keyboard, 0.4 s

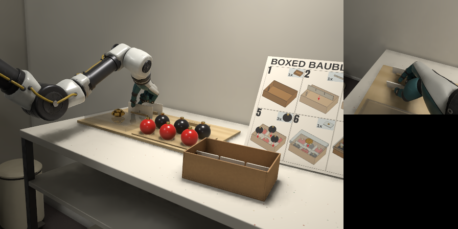R -117 259 1164, -37 88 29, 63 1 77, 8, tips 15 30 125, 16 63 125, 6 44 74, -10 40 66, -21 39 60. Base. Camera 315, 1 25 97, 100 -5 0

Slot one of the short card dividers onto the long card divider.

> a1 f2 x8 thumb 0 7 0 index 0 -4 0
